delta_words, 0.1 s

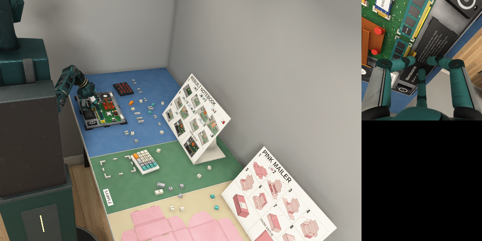R -373 1107 1468, 1 100 1, -91 2 -41, 27, tips 0 -25 149, 19 11 149, -17 10 148. Base. Camera 1139, 8 61 79, 99 -14 0

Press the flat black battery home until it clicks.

R left 4 down 19 near 3 tipnear 1 tipleft 1 close 27t500507498i492495496m506497496 B500500499
